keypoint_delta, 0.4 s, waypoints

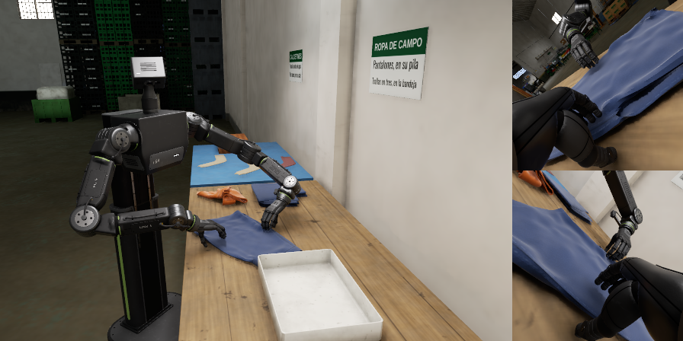R -177 647 1278, 25 95 16, 79 -30 53, 59, tips 12 4 105, 17 75 105, 3 76 105, -10 76 102, -24 78 91. L 47 652 1410, -14 98 -14, 71 20 68, 46, tips 12 -11 104, 18 -69 105, 3 -69 106, -11 -69 102, -23 -71 91. Base. Camera 1470, 0 28 96, 100 1 0

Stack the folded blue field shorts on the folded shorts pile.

R504502502511497508494502496t500504500i500492500m500492500r500492500l501490501 L498503497482495483513502513t500495501i500508500m500509500r500508500l500510500 B500500500
